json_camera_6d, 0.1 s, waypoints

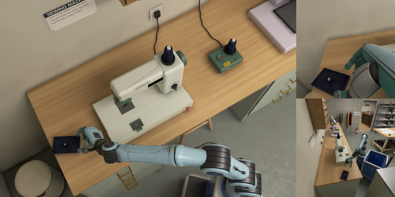R -338 213 1476, -64 41 65, -18 -90 40, 40, tips 18 15 148, 18 95 149, 8 51 88, -12 47 79, -25 47 71. Camera 2432, -3 -40 -92
{"arm": {"position": [-0.338, 0.213, 1.476], "rotation": [-0.751, -0.137, -0.645, -0.177, -0.900, 0.397], "gripper": 0.040, "thumb": [0.018, 0.015, 0.148], "index": [0.018, 0.095, 0.149], "middle": [0.008, 0.051, 0.088], "ring": [-0.012, 0.047, 0.079], "little": [-0.025, 0.047, 0.071]}}

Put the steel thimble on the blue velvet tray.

{"done": true}
